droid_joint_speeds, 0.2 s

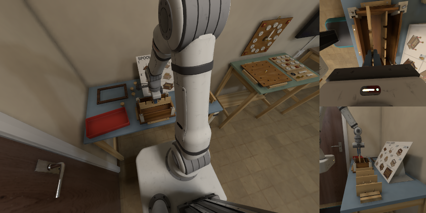R joints -7 17 132 -1 31 -83, 436 43 138, 0 -1 -100, 100 1 0, 5. Torso joints 538. Base. Camera -7 132 738, 54 -15 -83, -26 -97 0

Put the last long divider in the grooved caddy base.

[-0.01, 0.05, 0.02, 0.00, -0.07, 0.01, 1.00, 0.000, 0.000, 0.000, 0.00]
